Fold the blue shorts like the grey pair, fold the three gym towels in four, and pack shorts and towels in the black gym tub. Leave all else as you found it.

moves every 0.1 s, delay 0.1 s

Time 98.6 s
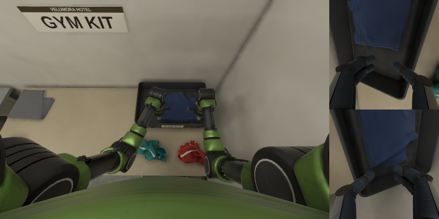C564 R557713354501593537502463593040t500471646i512528646m488528646e556652263 L493713355501593537497537407040t500529646i512472646m488472647e456649273 E500564

B484500500
B468499499
B454498498
B447497498
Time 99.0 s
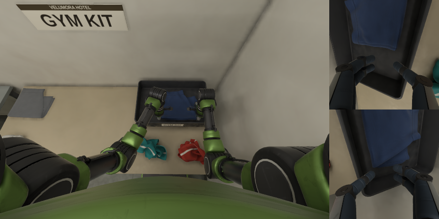C565 R556718344501593536501464593040t500471646i512528646m488528646e555656251 L492718345501593536498537407040t500529646i512472646m488472647e456653260 E500564

L500497493 B445497498
B451497498
R500501504 B464498499
B482499500
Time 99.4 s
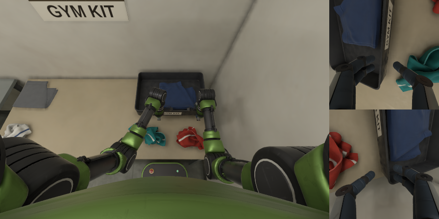C564 R555716349501593538501462593040t500471646i512528646m488528646e555655260 L491716349501593538498538407040t500529646i512472646m488472647e455653268 E500564

hold
hold
hold
hold
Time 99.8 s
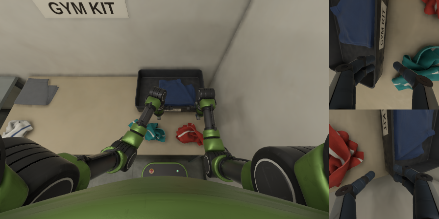C563 R554716355501593537501463593040t500471646i512528646m488528646e554654264 L491715356501593537498537407040t500529646i512472646m488472647e454651273 E500564

hold
hold
hold
hold
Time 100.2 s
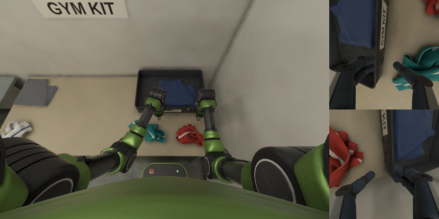C564 R554719352501593537501463593040t500471646i512528646m488528646e554658262 L490719353501593537498537407040t500529646i512472646m488472647e454656270 E500564

hold
hold
hold
hold
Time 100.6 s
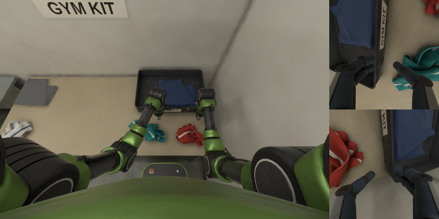C564 R554720354501593537501463593040t500471646i512528646m488528646e554658263 L490720355501593537498537407040t500529646i512472646m488472647e454655272 E500564

R498499497501501500500 L499500495
R497500498501503500500 L499502494501500500500
R494501500502505501500 L498505493
R493502500503507501500 L497507491501499500500
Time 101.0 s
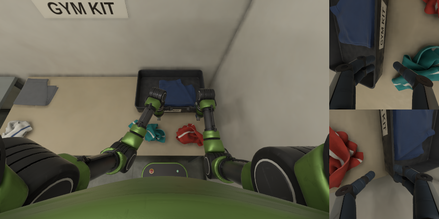C564 R553720354501593538502462593040t500471646i512528646m488528646e554658263 L490720354501593537498537407040t500529646i512472646m488472647e454656271 E500564

R491503499503509501500 L496508488502499500500
R489503497504511501500 L495509484
R487503495504513502500 L494510480503499500500
R486503493504515503500 L494512478
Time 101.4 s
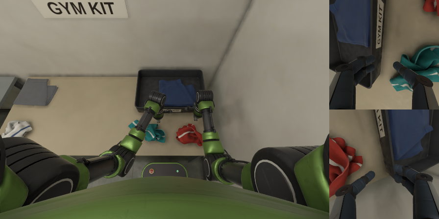C564 R551721354504591540512459591040t500471646i512528646m488528646e553658260 L489723350500592539499539408040t500529646i512472646m488472647e452657267 E500564

R485503493504516504500 L493512477503499499500
R484504492503517504500 L493512478503499499500
R484505491503517504500 L492511477503499499500
R484504490502518505500 L492511477503499500500
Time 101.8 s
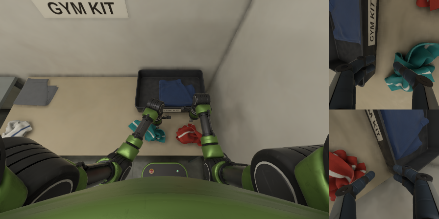C564 R546722352509590543529456585040t500471646i512528646m488528646e553659257 L487727343500591542500542409040t500529646i512472646m488472647e448658259 E500564

R484504488502518505500 L492510476503499500500
R485504486501518506500 L492509477503499500500
R484504485500518506500 L491508477503499499500
R484504484499518506500 L491508477503499499500
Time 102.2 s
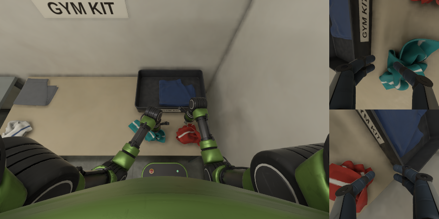C564 R541724349513589543547456577040t500471646i512528646m488528646e553659252 L485730337500589545501545411040t500529646i512472646m488472647e444659251 E500564

R484504484499518506500 L491507476503499499500
R483504483498518507500 L491506476
R483504481498519507500 L490505477503499500500
R483504480497519507500 L490505477503499500500
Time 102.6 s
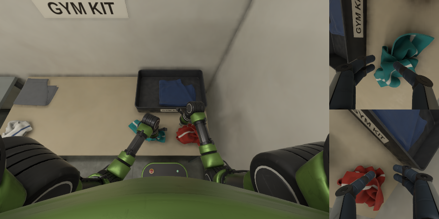C564 R536725344515591539565461565040t500471646i512528646m488528646e554659248 L482733329500588548503548412040t500529646i512472646m488472647e440659243 E500564

R483504479496518507500 L490504477503498499500
R483504478495518508500 L490504477503499499500
R482503477494518508500 L490503477503499499500
R482503477494519508500 L489502477503499500500
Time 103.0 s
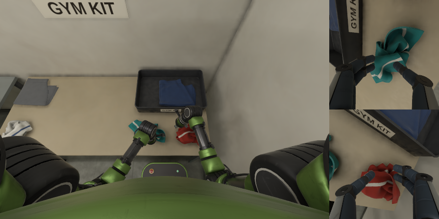C564 R530723335516594531583471548040t500471646i512528646m488528646e555655243 L478730320500586551505551414040t500529646i512472646m488472647e435653234 E500564

R481502475493519508500 L489501477502499499500
R481502475493518509500 L489501478502499499500
R481501474492518509500 L489500478503499499500
R481501474492517509500 L489499479
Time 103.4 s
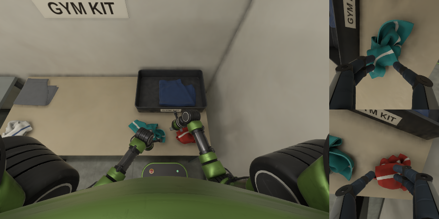C564 R523724327512597520594482529040t500471646i512528646m488528646e557654239 L475731312500585553506553415040t500529646i512472646m488472647e430651226 E500564

R482500476491516508500 L490498480503499499500
R484500478492514507500 L491498483
R486499481493512506500 L492499485502499499500
R488499484494511505500 L494499488
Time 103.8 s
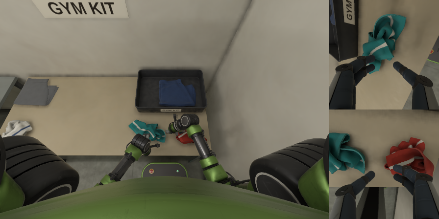C564 R517724318506600508599494512040t500471646i512528646m488528646e558654235 L471731306501583556507556417040t500529646i512472646m488472647e426649220 E500564

R491499487495508504500 L495499490
R493499490496506503500 L497498493501500500500
L498499495
hold
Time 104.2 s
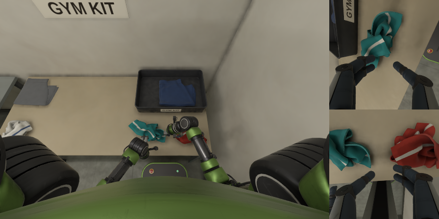C564 R513724314501600502600498502040t500471646i512528646m488528646e559654233 L469730303501582557508557418040t500529646i512472646m488472647e423647216 E500564

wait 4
R501500500 L501500500
hold
R501500500
R501500500 L501500500
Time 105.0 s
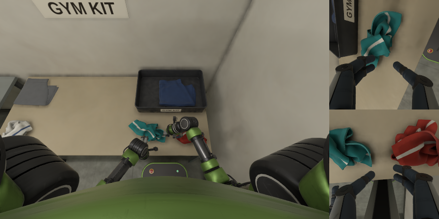C564 R513724313500600501600500500040t500471646i512528646m488528646e559654233 L469730302501582557508557418040t500529646i512472646m488472647e423647216 E500564

hold
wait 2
R499500499i500501500 L500500499501500500500t500495500i500505500m500505500
L500501499503500499500
R497501499 L501503498504500499500t500495500m500505500
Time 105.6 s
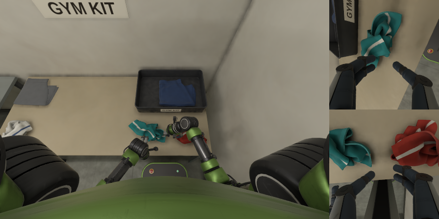C564 R513724313500600501600500500040t500471646i512528646m488528646e559654233 L469730302501582558508557419036t500527646i512474646m488474647e423647216 E500564

R496502499 L501504498506500498500t500497499m500503499
R494503499499501501500 L502505497507500498500t500488496i500509498m500510497
R493505499 L502507497509500498500t500496499i500502499m500503499
R492507500 L502508498510500498500t500490497i500508498m500508498
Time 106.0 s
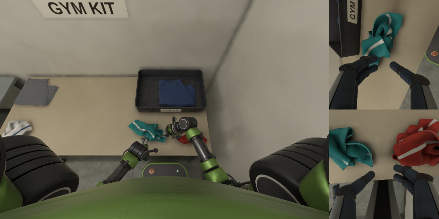C564 R511725313500600500600500499040t500471646i512529646m488528646e560654233 L469732302502577563509563423021t500518644i512480646m488481645e420646215 E500564

R492509499500500500500 L502510498510501497500t500505502i500498501m500497501
R492511499 L501510498510501497500
R492512499 L501511497510501497500m500495502
R492513499 L502511498510500497500
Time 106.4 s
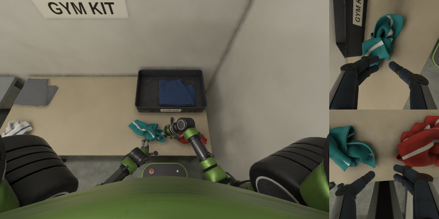C564 R509728313500600500600500499040t500471646i512529646m488528646e559654235 L470735301505570571511570430021t500519644i512481646m488481645e416644215 E500564

R491513500 L502512498510500497500
R491514500 L502512499510500497500
R490515500 L501512499509501498500
R490517499 L501513501507501498500
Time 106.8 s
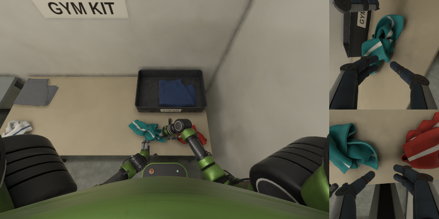C564 R506732313500600500600500499040t500471646i512529646m488528646e559654238 L471739301507561579513578438026t500522645i512479646m488479647e412644218 E500564

R489519499 L501515503
R488521500 L502516507
R489523499 L502516511
R492525499 L501512515
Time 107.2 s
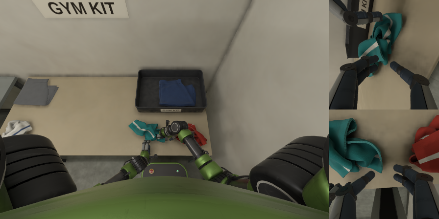C564 R502739313500600500600500499040t500471646i512529646m488528646e558655241 L471743302509556582514581443026t500522645i512479646m488479647e413645221 E500564

R496525499 L501507517
R499523500 L502504517
R499519500 L503501517
R500514500 L502501514
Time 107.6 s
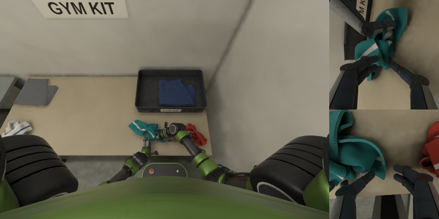C564 R500748313500600500600500499040t500471646i512529646m488528646e556655245 L472747309509556582514581443026t500522645i512479646m488479647e420648221 E500564

R500510499 L501500511
R500506499
hold
L500499500
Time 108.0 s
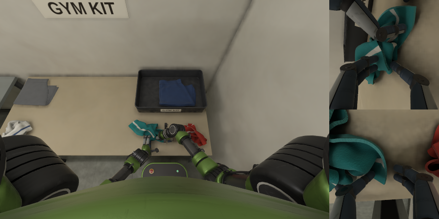C564 R500752313500600500600500499040t500471646i512529646m488528646e555655247 L472747312509556582514581443026t500522645i512479646m488479647e424649222 E500564

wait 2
R500501500 L501501501
R501503500 L501502502
hold
R501502499
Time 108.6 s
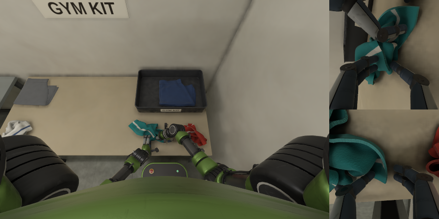C564 R500752313500600500600500499040t500471646i512529646m488528646e554655247 L472747313508556582514581443026t500522645i512479646m488479647e424649222 E500564

Rt500499500 L500500500
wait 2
Rt500504500i500496500m500496500 Lt500497500i500503500m500504500
Rt500505500m500495500 Lt500496500i500504500m500505500
Ri500496500 Lt500496500m500505500
